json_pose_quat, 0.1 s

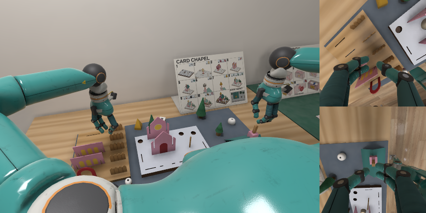R 365 -336 988, 1 0 -100, -100 0 -1, 13, tips 0 -16 146, 12 14 147, -12 15 147. L 483 248 959, 2 3 -100, -66 -75 -3, 15, tips 0 17 145, 12 -16 147, -12 -16 146. Base. Camera -69 156 1429, 80 -18 -58, -24 -97 -3
{"right": {"position": [0.365, -0.336, 0.988], "rotation": [0.003, -0.706, 0.708, -0.004], "gripper": 0.013, "thumb": [0.000, -0.016, 0.146], "index": [0.012, 0.014, 0.147], "middle": [-0.012, 0.015, 0.147]}, "left": {"position": [0.483, 0.248, 0.959], "rotation": [0.016, -0.935, 0.353, -0.005], "gripper": 0.015, "thumb": [0.000, 0.017, 0.145], "index": [0.012, -0.016, 0.147], "middle": [-0.012, -0.016, 0.146]}, "base": [0.000, 0.000, 0.000]}

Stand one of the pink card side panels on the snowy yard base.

{"right": {"thumb": [0.000, -0.015, 0.146], "middle": [-0.012, 0.014, 0.147]}, "left": {"position": [0.482, 0.278, 0.953], "rotation": [0.014, -0.864, 0.503, -0.004], "middle": [-0.012, -0.015, 0.146]}}
